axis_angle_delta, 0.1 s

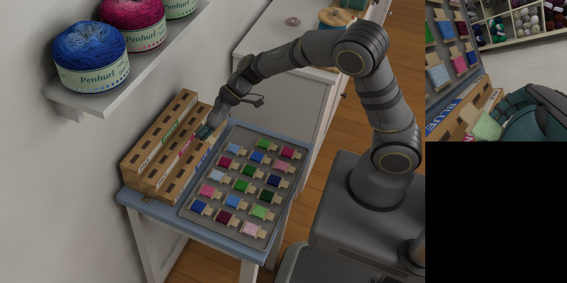R 527 33 118, 50 1 -86, 3 100 3, 29, tips 13 19 104, 17 61 105, 3 61 105. Base. Camera 184 726 922, 28 -61 -74, -91 -42 0

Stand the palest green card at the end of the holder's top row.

position: 3.1 5.2 2.5; rotation: -0.05 -1.00 0.00 12.0; gripper: 1.5; thumb: 0.1 1.5 -0.4; index: 0.1 -0.9 -0.2; middle: 0.0 -0.6 -0.2
base: 0.0 0.0 0.0
